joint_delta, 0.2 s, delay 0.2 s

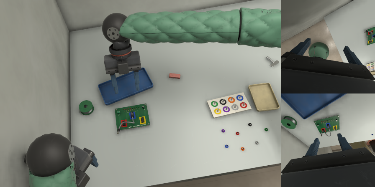R joints 54 49 -59 76 91 -91 -107, 826 -410 129, -23 35 -91, -79 -61 -3, 60. L joints 43 8 -47 94 38 -115 54, 754 -76 184, 0 0 -100, 0 -100 0, 110. Torso joints 838. Camera 477 -31 883, 33 -43 -84, -86 -50 -9

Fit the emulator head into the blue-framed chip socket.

R508503497501505494501500
